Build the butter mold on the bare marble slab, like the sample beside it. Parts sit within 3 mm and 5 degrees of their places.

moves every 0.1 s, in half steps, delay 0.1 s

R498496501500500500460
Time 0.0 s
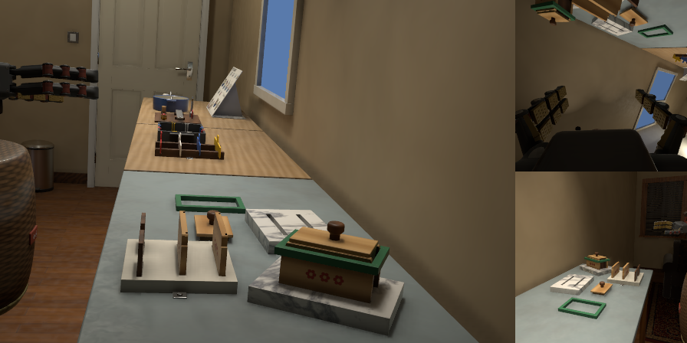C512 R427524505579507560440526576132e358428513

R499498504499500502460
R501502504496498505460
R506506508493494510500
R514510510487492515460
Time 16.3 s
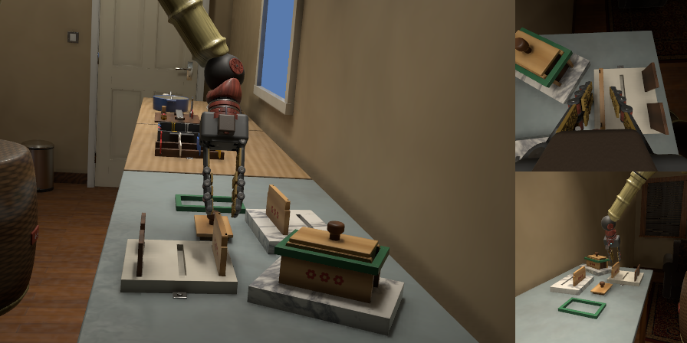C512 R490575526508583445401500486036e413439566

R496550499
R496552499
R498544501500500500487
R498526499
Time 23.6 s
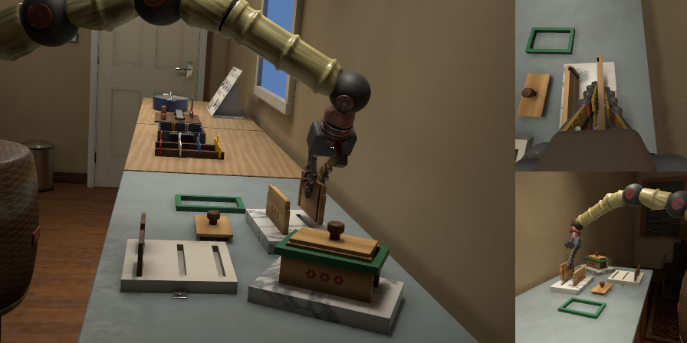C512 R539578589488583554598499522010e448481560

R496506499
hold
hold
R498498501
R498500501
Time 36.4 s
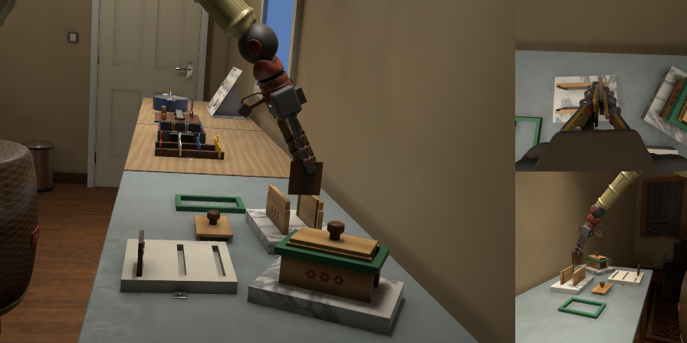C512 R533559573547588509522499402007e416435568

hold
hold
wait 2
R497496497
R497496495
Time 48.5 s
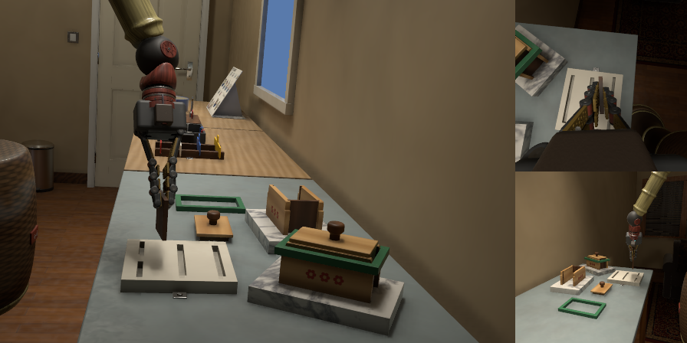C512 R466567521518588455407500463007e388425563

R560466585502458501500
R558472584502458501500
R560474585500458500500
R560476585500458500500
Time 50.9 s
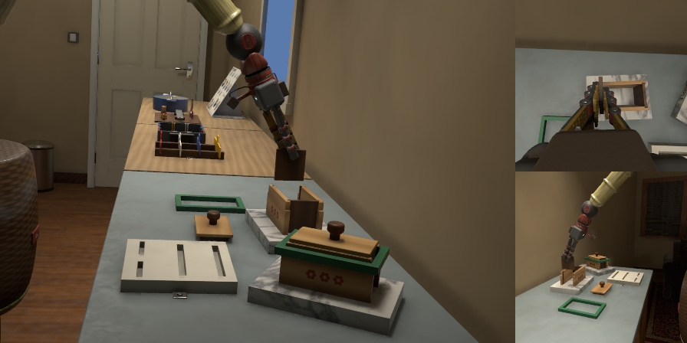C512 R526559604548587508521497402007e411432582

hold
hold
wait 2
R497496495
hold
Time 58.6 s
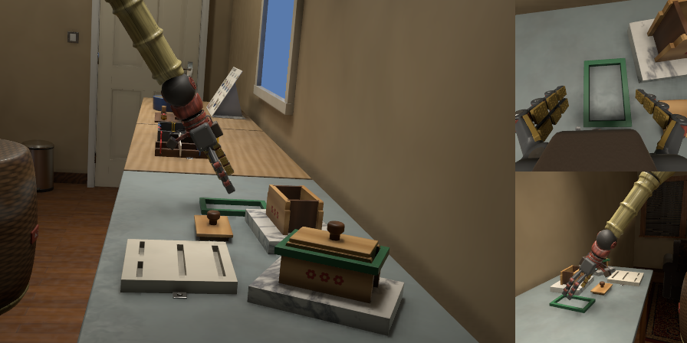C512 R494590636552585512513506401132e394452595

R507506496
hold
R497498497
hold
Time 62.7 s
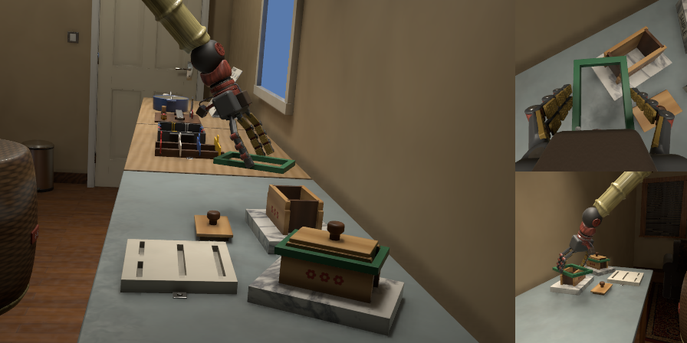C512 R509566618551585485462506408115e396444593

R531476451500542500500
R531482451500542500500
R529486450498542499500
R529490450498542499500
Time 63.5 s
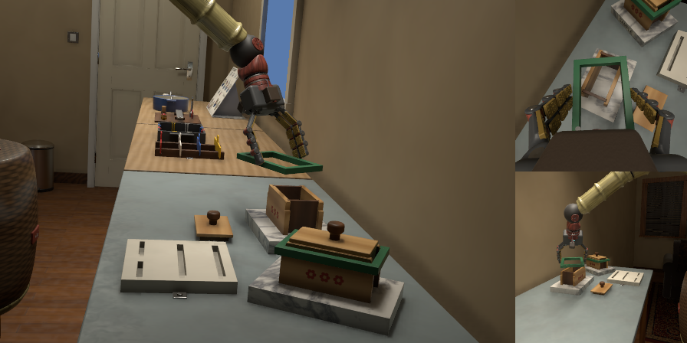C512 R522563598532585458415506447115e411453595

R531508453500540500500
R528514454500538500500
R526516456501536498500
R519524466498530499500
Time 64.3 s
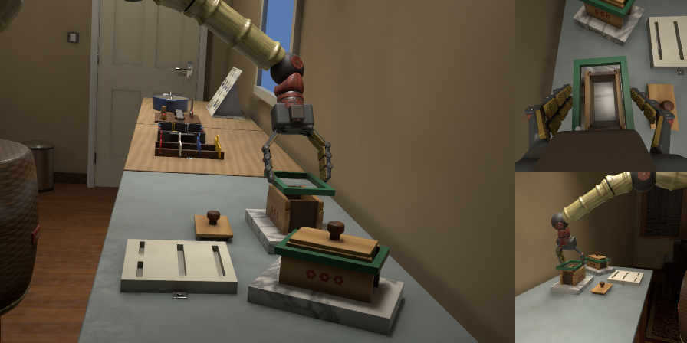C512 R530572587515585449402505479115e427468594

hold
hold
R498498499
R496500499
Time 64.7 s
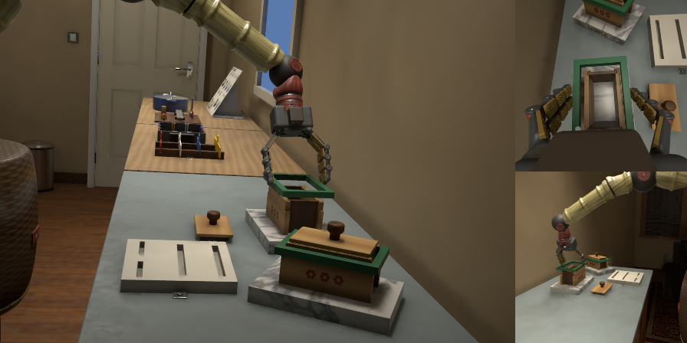C512 R530573587516585449402506479115e427469594

R494500498
R494500498
R496502499
R497506497
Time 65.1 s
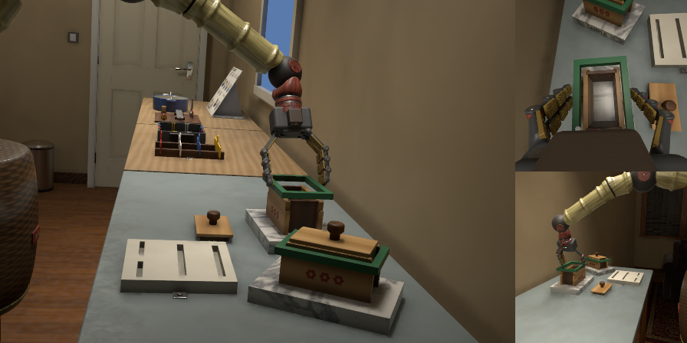C512 R529573587516585449402506479115e427469594

R497508497
R497506497
R499506498
R499506498
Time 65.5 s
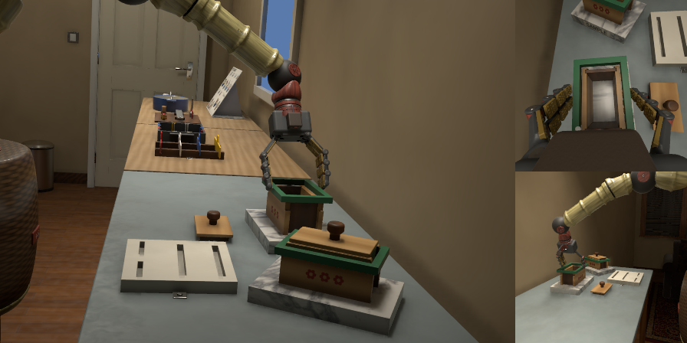C512 R529576587516585449402506479115e427470595

R499508498
R497506497
R496508499
R496508499
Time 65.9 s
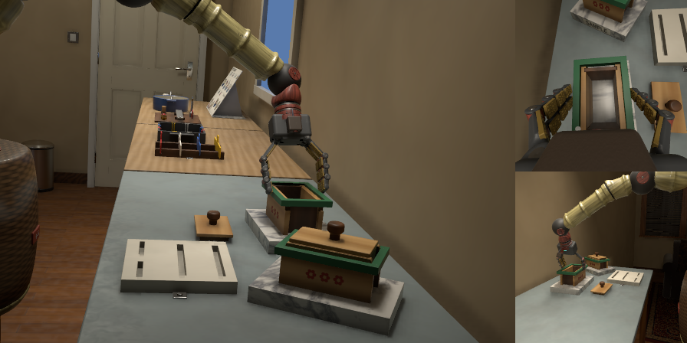C512 R529578587516585449402506479115e428471595

R499508498
R499508498
R499506498502500499500
hold
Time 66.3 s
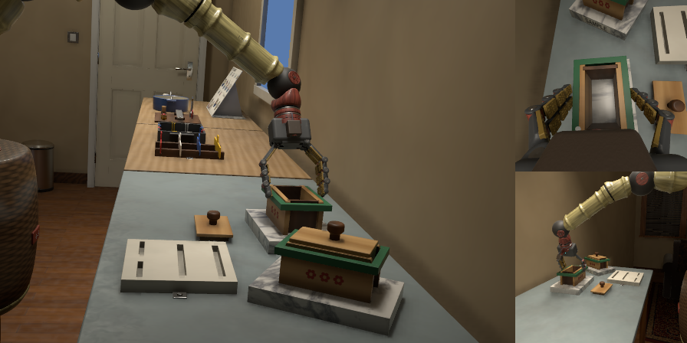C512 R530580587516585450402506479115e428472595

hold
R497500497
hold
hold
R497502497
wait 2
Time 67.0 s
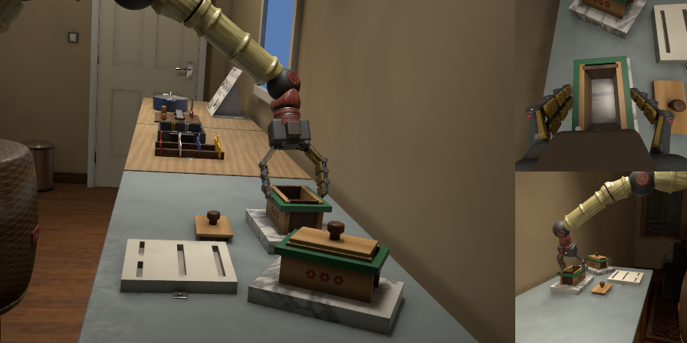C512 R529580587516585450402506479115e428472595

R499496498
hold
hold
hold
R497496497500500500515
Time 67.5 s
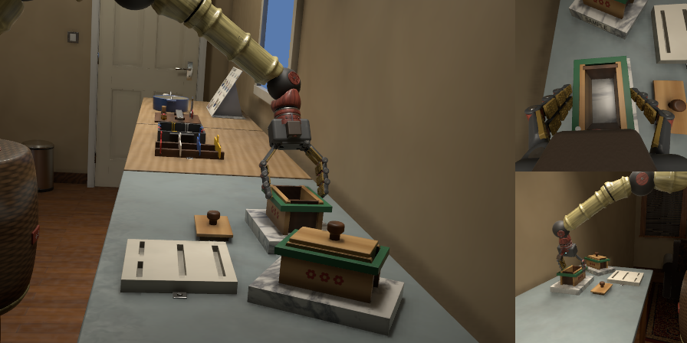C512 R530580587516585450402506479115e428472595

hold
hold
hold
hold
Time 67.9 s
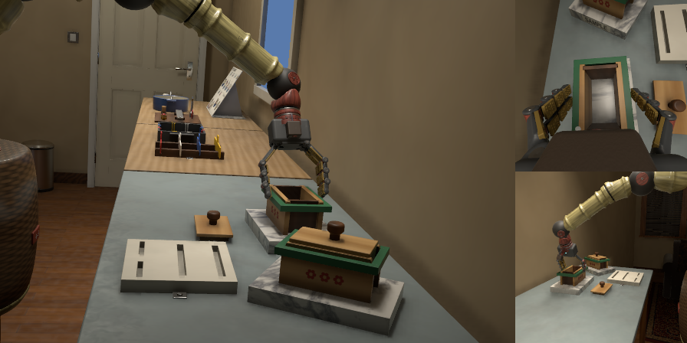C512 R529580587516585450402506479124e428472595

hold
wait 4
R496494499
hold
hold
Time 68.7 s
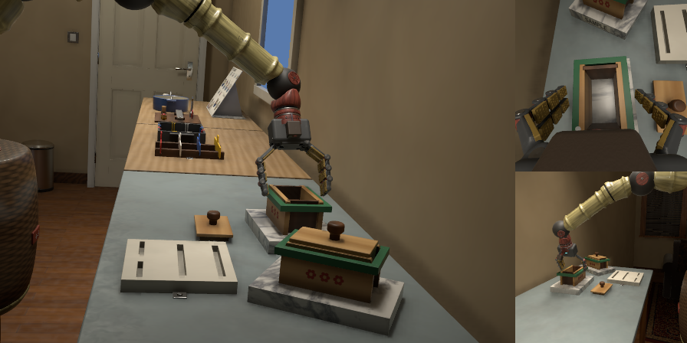C512 R529580587516585450402506479130e428472595

hold
R499490498
R497476497500498500500
R490452497500496500500
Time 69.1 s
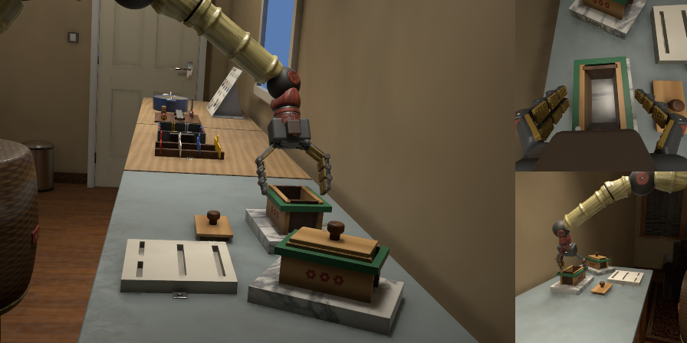C512 R529577587516585450403506478130e428471595

R480434496502490501500
R459432496502478501500
R440448492501468502460
R427470493499462504460
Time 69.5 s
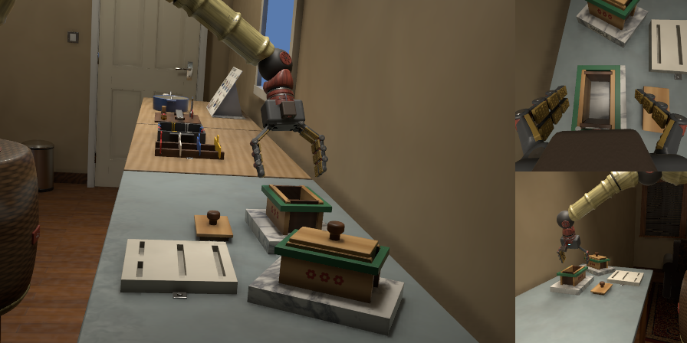C512 R522567586523585453406506465130e417458592

R427486493499460504460
R426500495499460504500
R429506493499460504460
R427512493499462504460
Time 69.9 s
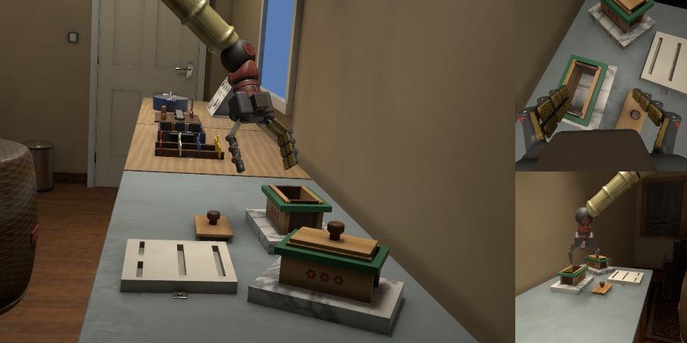C512 R508566586534585460420504440115e402447588

R427516493501462504460
R425520492501462504460
R427524493499460504460
R429532493499462504466
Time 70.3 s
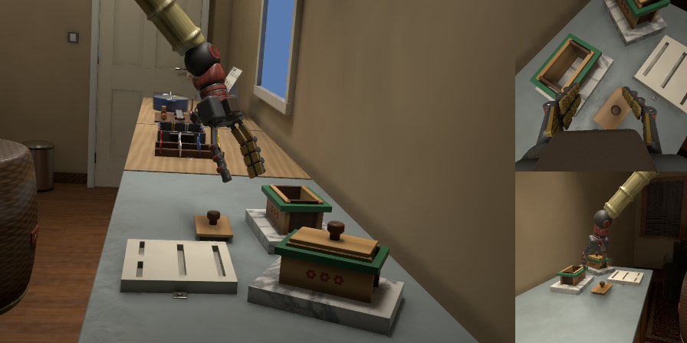C512 R494571585542586470440502420079e389441583

R435536495499466502500
R447540497499472502500
R459540496499478502500
R478532498499488502500
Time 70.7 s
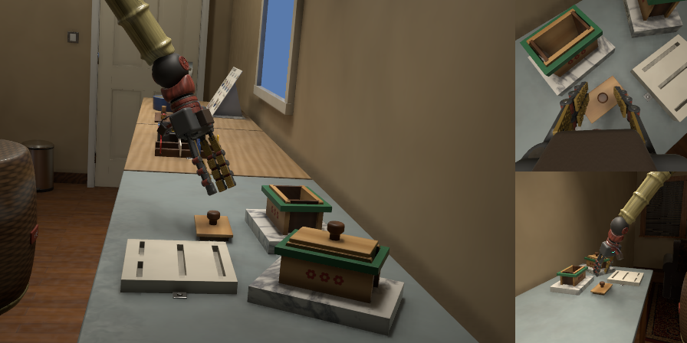C512 R483579584547586478458500409054e383442580

R490522497
R499510498
hold
hold
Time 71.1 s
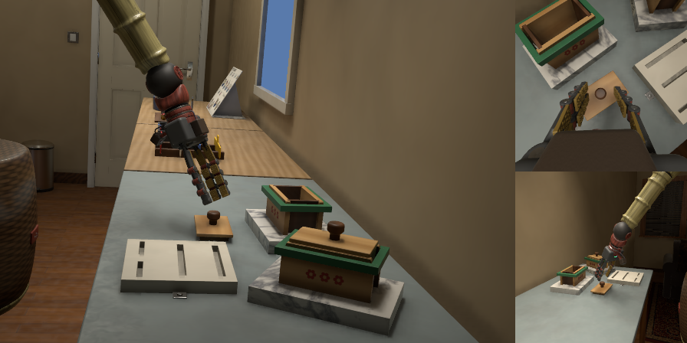C512 R482583584547586479459500409054e383444580

hold
R500504500
R502512501500502500500
R502526501
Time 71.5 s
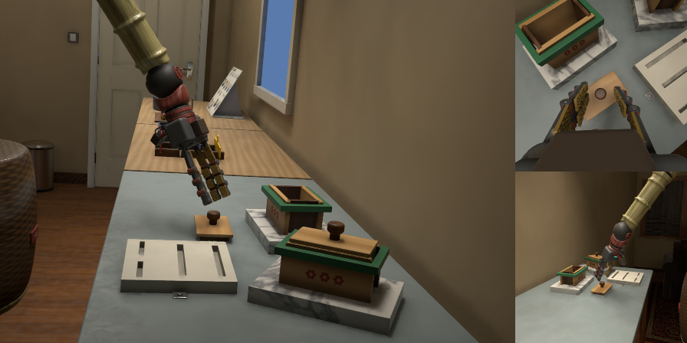C512 R482584585546586479458500409054e384445581

R500536500
R497538497
R497530497501500498487
R497518497
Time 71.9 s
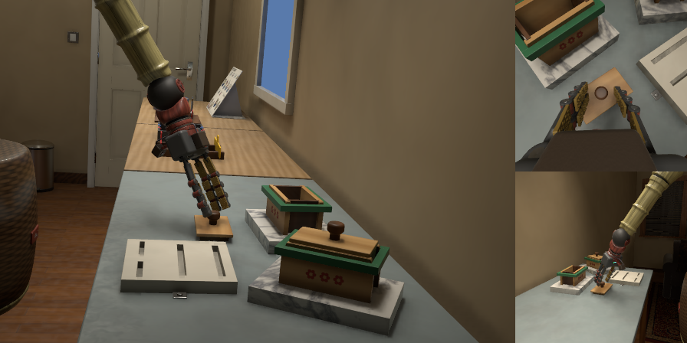C512 R482592585546586478458500409054e386451581

R496510499
hold
hold
hold
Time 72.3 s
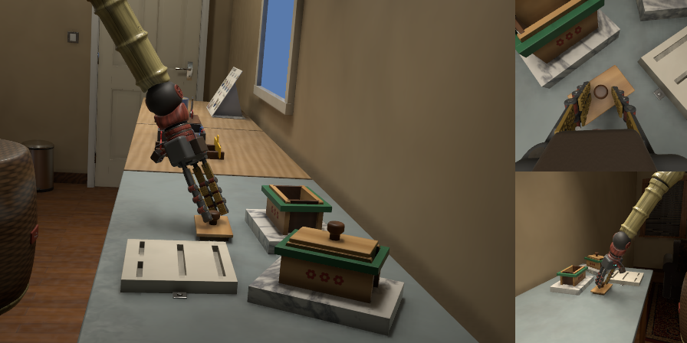C512 R482593585547586478458500409041e386452581

R499498498502500501474
hold
hold
R499496498
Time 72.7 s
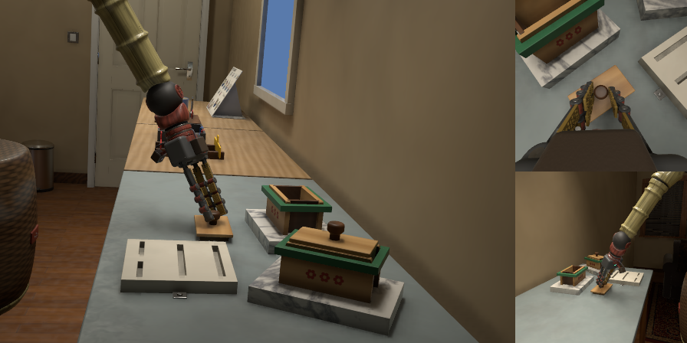C512 R482593585546586479458501409028e387452581

hold
hold
hold
hold
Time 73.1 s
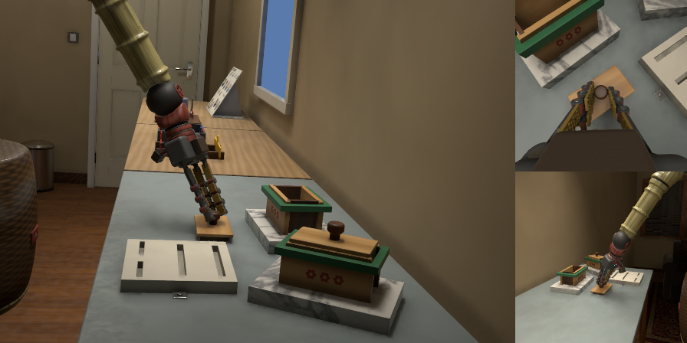C512 R482593585546586479458501409028e387452581

hold
hold
R498488499
R498474499
R501452498
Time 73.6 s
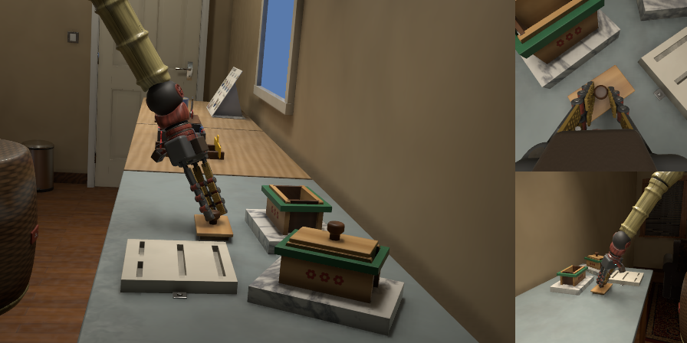C512 R482591585546586479458501409028e386451581

R507434498
R521416500500498500500
R537406501
R558408503500498500500
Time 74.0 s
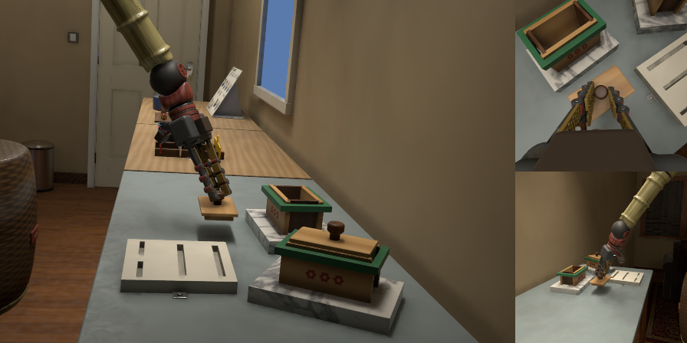C512 R486576585547586480459501409028e384441580

R572416505500496500500
R584432506500494500500
R592440507
R598454506500496500500
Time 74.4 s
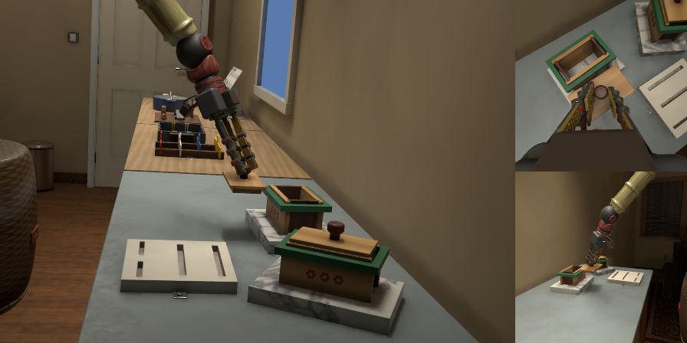C512 R505561587546586481462500408028e391436581

R600464507501494498500
R594480507501494498500
R584492506499494498500
R561508504
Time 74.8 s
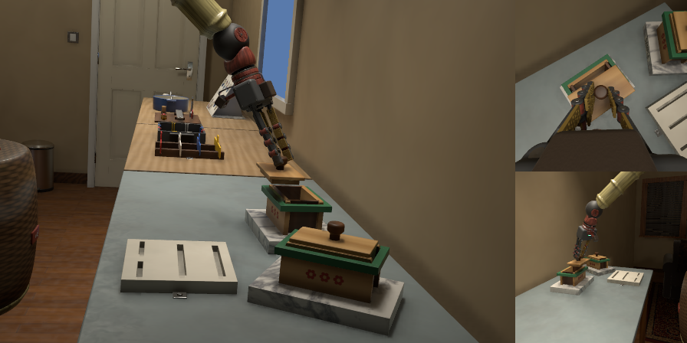C512 R522559588547587483465500406028e404439582

R539520501
R515522498501498496500
R501516498
R495506496
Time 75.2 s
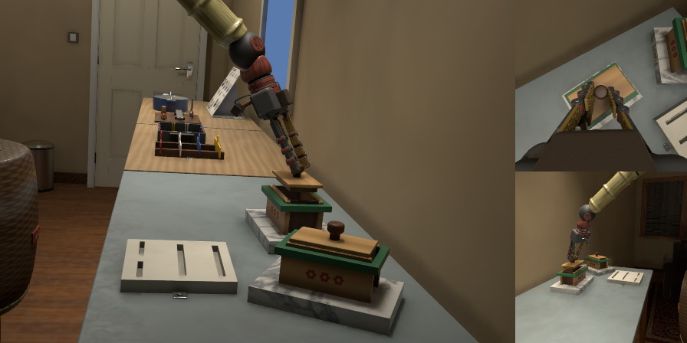C512 R528563589548586483467500406028e409444583

hold
hold
hold
hold
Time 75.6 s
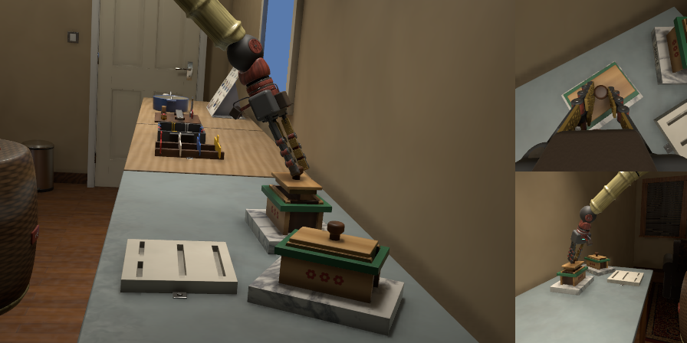C512 R527564589548586483467500406028e409444583

R498496499
R498498499
R501502498501502502500
R499504498
R501504498
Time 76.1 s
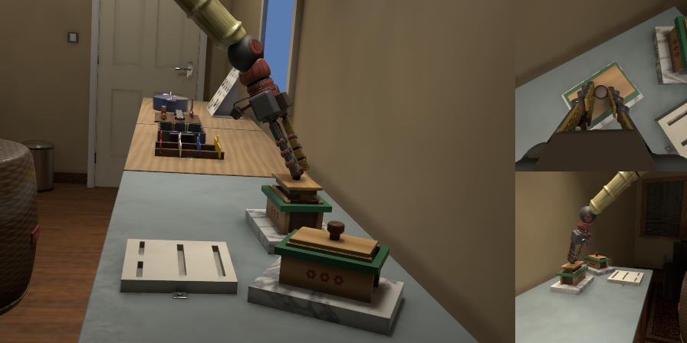C512 R528564589547587483466500406028e410445583

R499504498
R496504499
R497506497
R499506498
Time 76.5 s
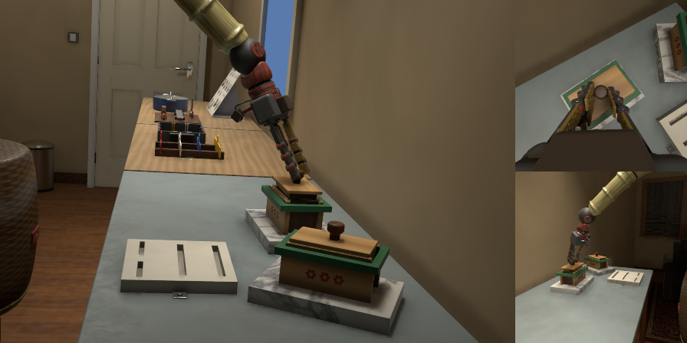C512 R528566589547587483466500406028e411445583

R499508498
R499510498
R496510499
R496508499
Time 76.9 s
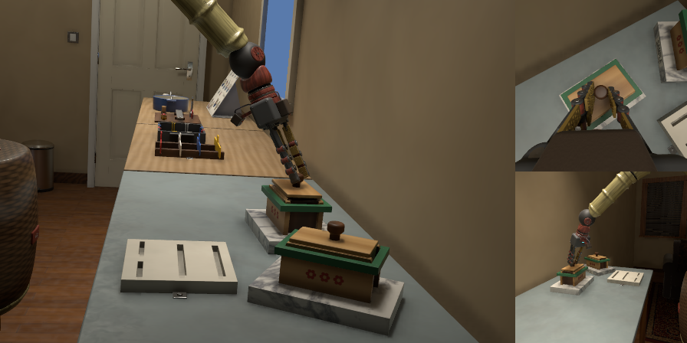C512 R528569589547587483466500406028e412447583

hold
hold
hold
R499500498500500500520
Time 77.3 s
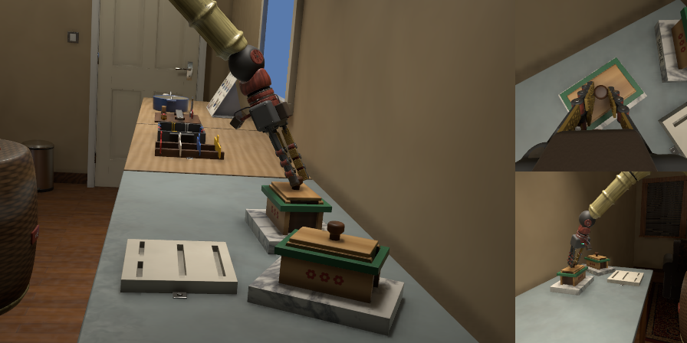C512 R528569589547586483466500406028e412447583

hold
hold
hold
hold
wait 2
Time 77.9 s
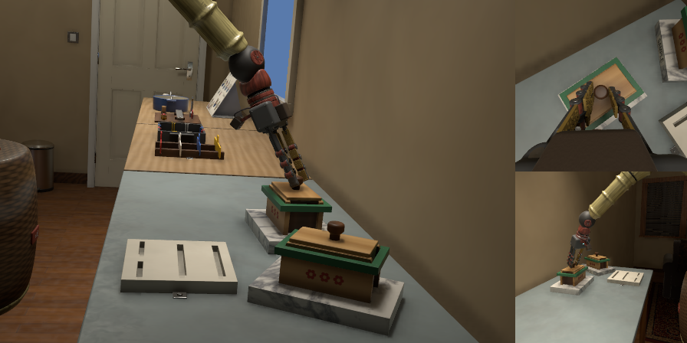C512 R528570589547587483466500406039e412447583

hold
R497494497
R497484497
R496470499500500500540
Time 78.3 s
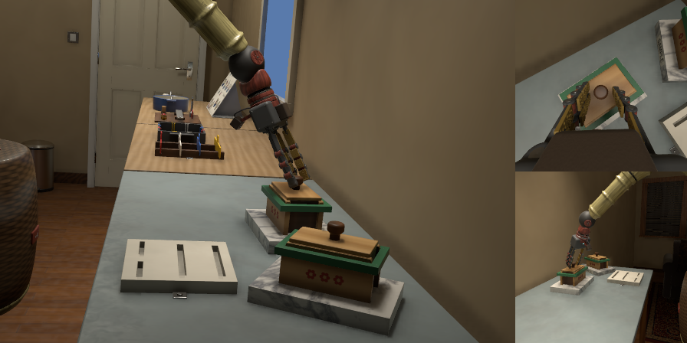C512 R528569589547587483466500406048e412447583

R491446502500500500540
R482426503500500500540
R473408507502500501540
R466404509502500501540
